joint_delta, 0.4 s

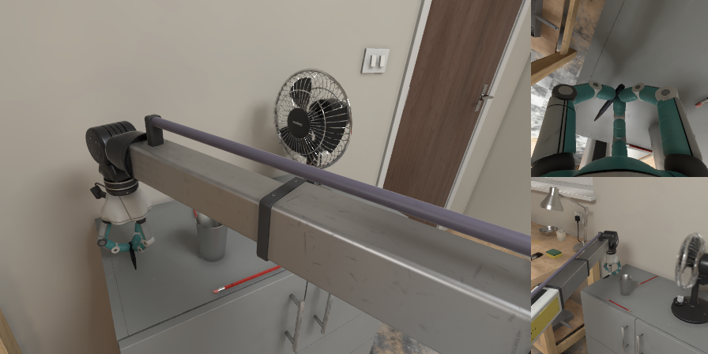R joints -22 217 242 -1 -90 112, 883 334 31, 0 -1 -100, 0 -100 1, 5, tips 0 -15 132, 7 5 132, -7 4 132. Torso joints 597. Camera 306 381 475, 75 -49 -44, -53 -85 6

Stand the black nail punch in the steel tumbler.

R504480480500579489495t500503499i496498497m504498497
